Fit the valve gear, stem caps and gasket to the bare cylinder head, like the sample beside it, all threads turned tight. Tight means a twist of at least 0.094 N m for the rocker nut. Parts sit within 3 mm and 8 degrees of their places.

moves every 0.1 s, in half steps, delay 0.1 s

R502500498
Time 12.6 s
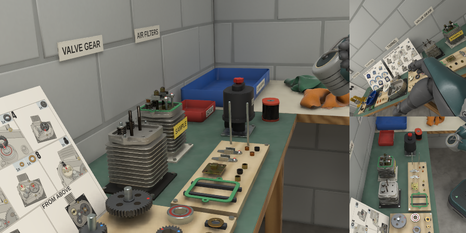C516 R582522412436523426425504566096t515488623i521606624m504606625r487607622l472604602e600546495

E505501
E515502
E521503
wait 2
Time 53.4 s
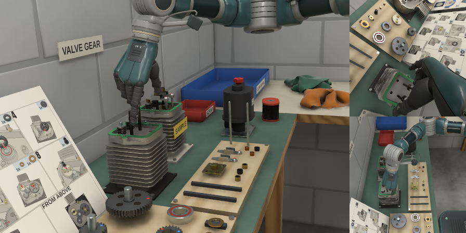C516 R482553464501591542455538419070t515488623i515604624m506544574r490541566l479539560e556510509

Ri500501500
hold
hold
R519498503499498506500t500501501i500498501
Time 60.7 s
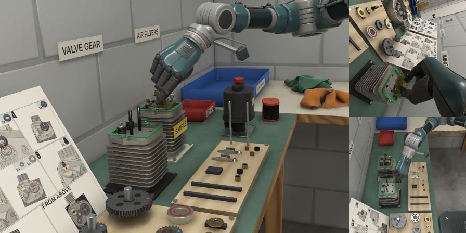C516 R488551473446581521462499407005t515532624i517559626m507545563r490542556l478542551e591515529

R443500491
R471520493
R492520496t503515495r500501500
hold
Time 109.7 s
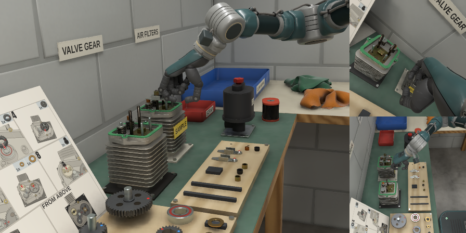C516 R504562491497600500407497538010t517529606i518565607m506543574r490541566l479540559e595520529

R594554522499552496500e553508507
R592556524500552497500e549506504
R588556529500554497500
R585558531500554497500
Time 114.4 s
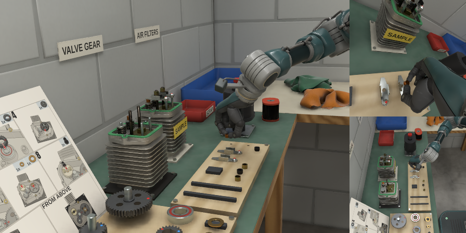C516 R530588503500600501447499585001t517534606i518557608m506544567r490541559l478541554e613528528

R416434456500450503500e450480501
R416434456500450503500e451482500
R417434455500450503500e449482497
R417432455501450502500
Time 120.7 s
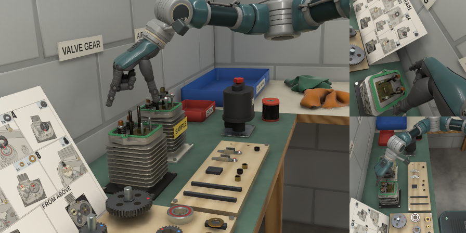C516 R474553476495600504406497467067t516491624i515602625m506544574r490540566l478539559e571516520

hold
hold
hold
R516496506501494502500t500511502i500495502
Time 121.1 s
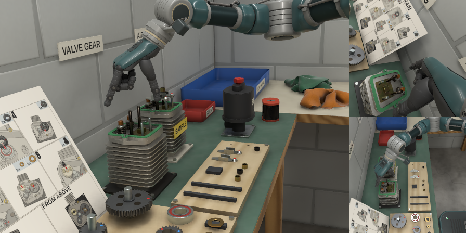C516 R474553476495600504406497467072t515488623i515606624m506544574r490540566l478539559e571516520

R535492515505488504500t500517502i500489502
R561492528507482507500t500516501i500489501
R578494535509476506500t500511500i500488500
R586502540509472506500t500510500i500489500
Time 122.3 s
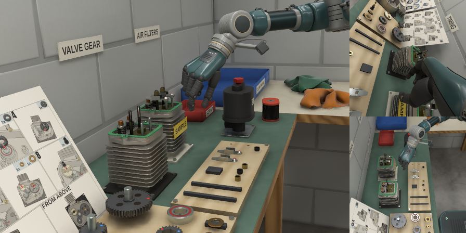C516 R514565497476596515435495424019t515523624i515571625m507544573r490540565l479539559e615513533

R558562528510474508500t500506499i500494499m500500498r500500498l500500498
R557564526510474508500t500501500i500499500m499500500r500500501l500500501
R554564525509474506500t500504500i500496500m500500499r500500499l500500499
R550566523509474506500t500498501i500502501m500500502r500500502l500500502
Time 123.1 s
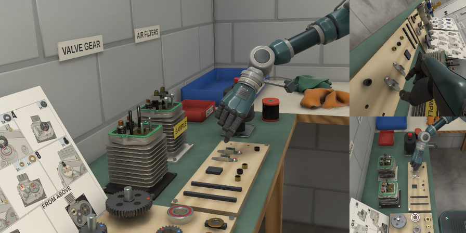C516 R534590507464592515462500408015t515526625i516568626m506543574r490540566l478539560e631512531

R499508496
hold
R502498496
hold
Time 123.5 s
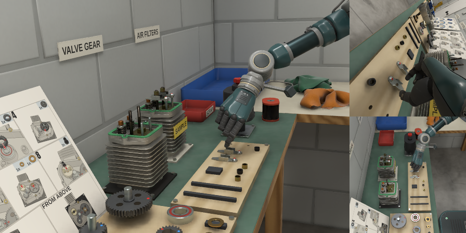C516 R534592507464592515462500408015t515525625i516568626m506543574r490540566l478539560e630512531

hold
R500508497
R500516497501498502500
R499522496
R499520496
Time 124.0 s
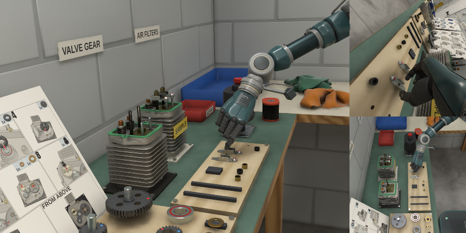C516 R534594507463592515462500407015t515525625i516568626m506543574r490540566l478539560e630513531

R502516496
R502510496
R500504497
hold
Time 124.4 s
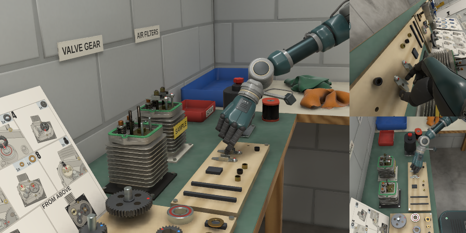C516 R534597507463592515463500407015t515525625i516568626m506543574r490540566l478539560e629515531

Ri499500500
hold
hold
R500498497
hold
R500496497
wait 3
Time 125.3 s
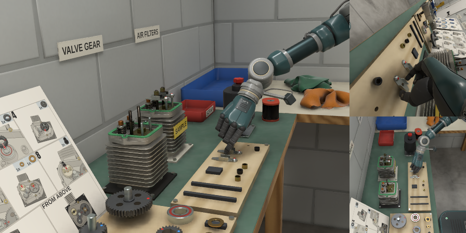C516 R534597507463592515463500407016t515525624i515568626m506543574r490540566l478539560e629515531

Rt500505500i500494500
hold
Rt500505500i501494500
Rt500505500i501494500
Rt500502500i500498500
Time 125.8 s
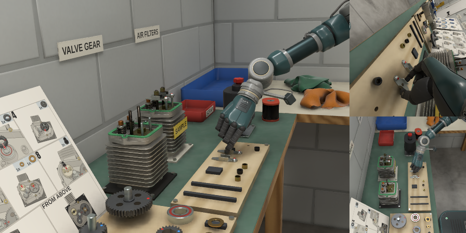C516 R534597507463592515463500407009t515530625i515563626m506544574r490540566l478539560e629515531

Rt500504498i500495498m500500499r500500499l501500499
R500500497t500508497i501491497m500500497r500500497l501500497
Rt501509497
Rm500500497r500500497l501500497
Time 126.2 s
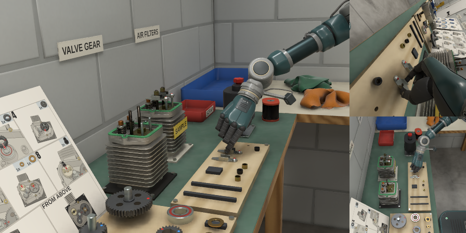C516 R534597507463592515463500407007t515530624i515561625m506544573r490540565l479539559e629515531

Rm500500497r500500497l501500497
Rm500500497r500500497
Rm500500497r500500497l500500498
Ri501491497m500500497r500500497l500500498
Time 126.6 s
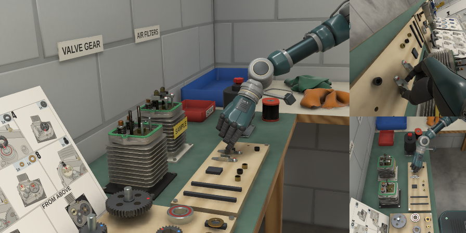C516 R534597507463592515463500407007t515531624i515561626m507544569r490540561l479539555e629515531

R499490496
R494476495m500500497r500501498l500501498
R476456483
R452440466i501492498m500500497r500501498
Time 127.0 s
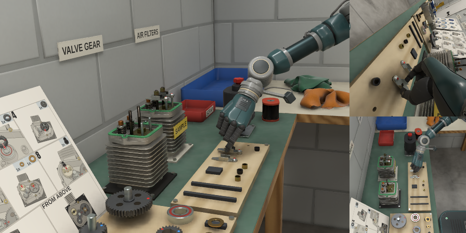C516 R533595507463592515463500407007t515531624i515561625m507544566r490540558l479539553e629514531

R431426450500498500500
R423420446m500501498r499501499l500501499
R419418444
R419416444e422502501
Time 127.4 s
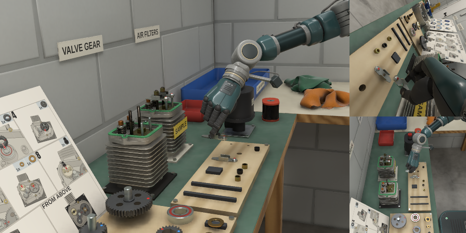C516 R523584500463592515463500407007t515531624i515561626m507544564r490541557l479540552e621516532

R419414444r500502499l500501500
R422414445
R422418445
R422422445
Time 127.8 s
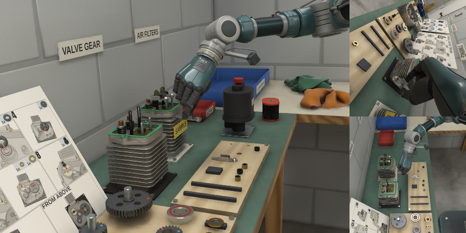C516 R503564488463592515463500407007t515531624i515561626m507545563r490543556l478542551e603516531

R421434443
R421448443501500502500
R422468445e413490466
R423486446e416492461
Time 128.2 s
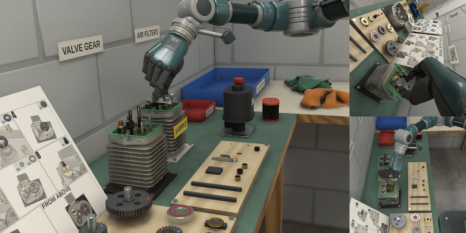C516 R487551477463592515463500407007t515531624i515561626m507545563r490543556l478542551e584515526

R437504456
R462518470
R485520486
hold
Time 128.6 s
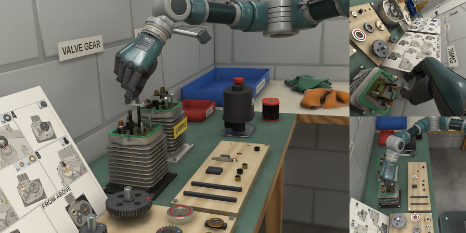C516 R474550468463592515463501407007t515531624i515561626m507545563r490543556l478542551e570514519

R500502497
hold
hold
hold
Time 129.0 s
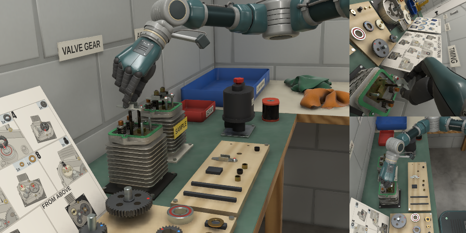C516 R473552468463591515463500407007t515531624i515561626m507545563r490543556l478542551e570515519

hold
hold
hold
R503500498
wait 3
R499504498496498498500
R498510501492498496500
R498516501494498495500
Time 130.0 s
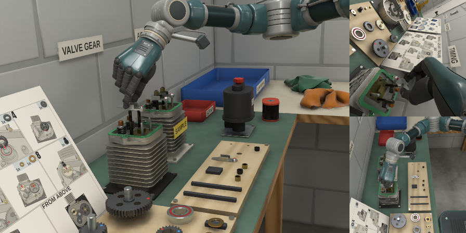C516 R473553468463592514464500407007t515531624i515561626m507545563r490543556l478542551e570515519

R500520497
R502522496
R502524496
R500518497
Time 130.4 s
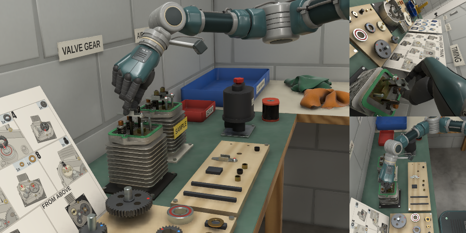C516 R473557468465593511464498407007t515531624i515561626m507545563r490543556l478542551e570518518

R500514497
hold
hold
hold
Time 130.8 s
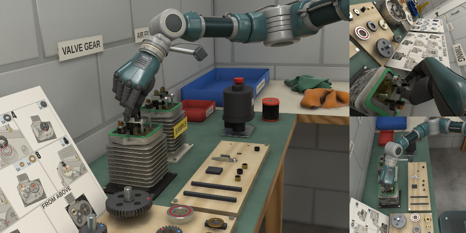C516 R473560468465593511465498407007t515531624i515561626m507545563r490543556l478542551e570519518

hold
Rt500506499i501493498
Rt500502500i500498500
Rt500499500i500501500
Rt500499500i500501500
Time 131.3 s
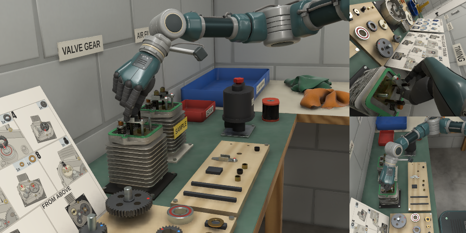C516 R473560468465593511464498407008t515530624i515562626m507545563r490543556l478542551e570519518

Rt500498500i500502500
Rt500498500i500502500
Rt500498500i499503500
Ri500503500m500499504r500498504l501498502
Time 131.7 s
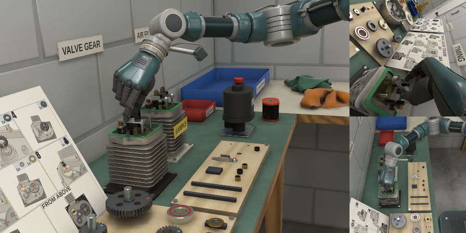C516 R473560468465593511464498407012t515528624i515564626m507545563r490543556l478542551e570519518

Rr500499503l500499503
Rm500499508r500498507l501498505
Rm499500505l500500504
Rm499500504r500500504l500499502
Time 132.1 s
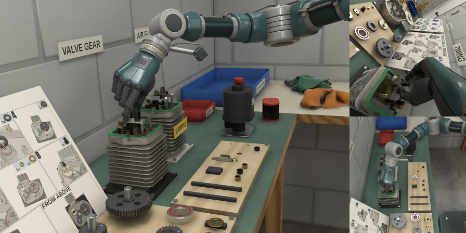C516 R473560468465593511464498407013t515527624i515567626m507544567r490541560l478540554e570519518

R502496496m500500502r500500502l500500502
R504482495m500500502r500500502
R510466498m500500502
R536458509m500500502r500500502l501500501
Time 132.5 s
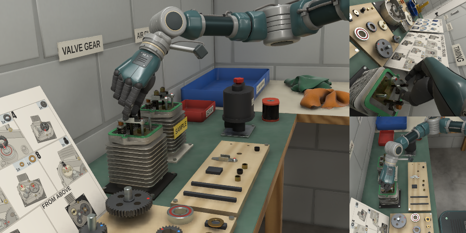C516 R473559468465593511464498407013t515527624i515567626m506543572r490541564l478540558e570519518

R563464524m500500502
R587492537l500500501e580488544
R597522542503502500500l500499501
R596550543
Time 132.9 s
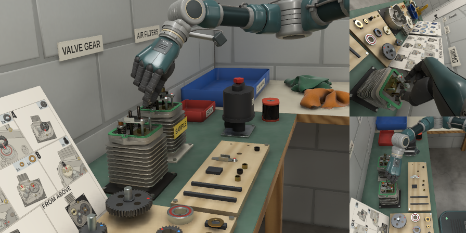C516 R484553473465593511464498407013t515527624i515567626m506543574r490541566l479540559e580516524

R589564540
R584570536502500499500
R580570534
R576566532
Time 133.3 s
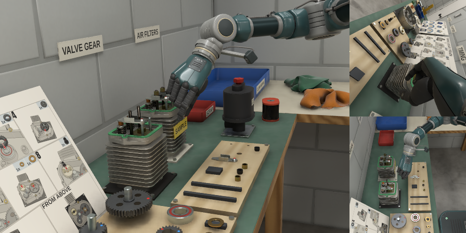C516 R505567483465593513463499407013t515527624i515567626m506543574r490541566l478539559e600517530

R572562530501502502500
R568556531
R564554529
R560552526502500499500
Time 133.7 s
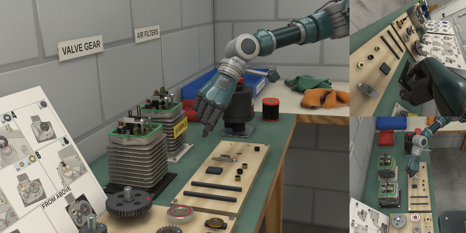C516 R518578489464592514463500407013t515527624i515567626m506543574r490541566l478539559e617517532

R554552521
R534546513
R515538504
R504522499
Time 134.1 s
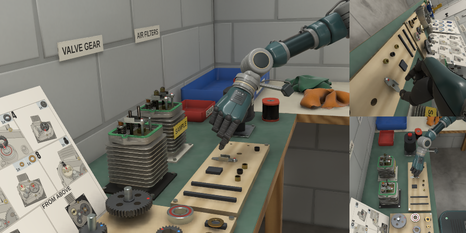C516 R529589494464592515463500407013t515527624i515567626m506543574r490541566l478539559e625516532

hold
R500500497
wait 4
R499498496
hold
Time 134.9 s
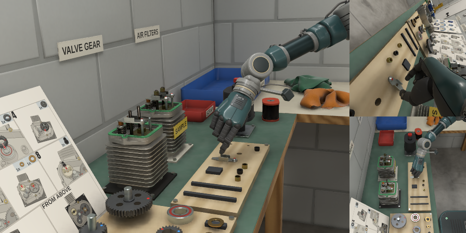C516 R529592494464592515463500407013t515527624i515567626m506543574r490541566l478539559e625517531

hold
R500498497
hold
R500500497t500498500i500501499
R500508497501502502500
R500518497
R502522496
